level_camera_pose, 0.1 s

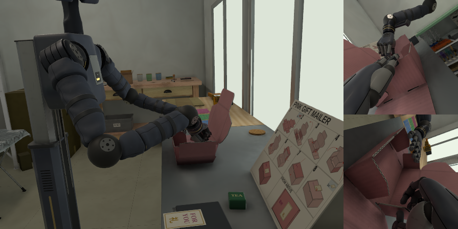R 114 384 1014, 47 88 9, -6 -7 100, 5, tips 17 32 105, 18 61 107, 6 44 74, -10 41 66, -21 39 59. L 37 428 1236, 4 83 -55, -17 55 82, 28, tips 51 -105 74, 27 -144 97, 4 -153 102, -18 -145 98, -40 -123 85. Base. Camera 442, -1 22 97, 100 6 0
R528596503547588509494493600005t500500500i500500500m500500500r500500500l500500500 L509607559504583445483555582028t500500500i500500500m500500500r500500500l500500500 B500500500

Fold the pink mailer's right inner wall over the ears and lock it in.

R529596503546588509494493600002t501502499i501497499m500499500r500499500l500501500 L509610559501584446482554582029t501501502l498504504
